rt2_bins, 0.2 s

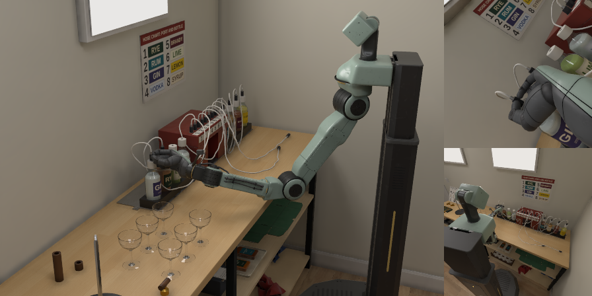R 846 235 212, 91 39 14, 39 -92 1, 2, tips 26 41 130, 24 70 131, 8 54 76, -14 52 68. Base. Camera 156 2368 1125, 17 -91 -37, -98 -19 0

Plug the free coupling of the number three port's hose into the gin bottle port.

0 128 128 128 128 128 128 247 129 128 128 128 129 128 128 128 128 128 128 128 128 128 128
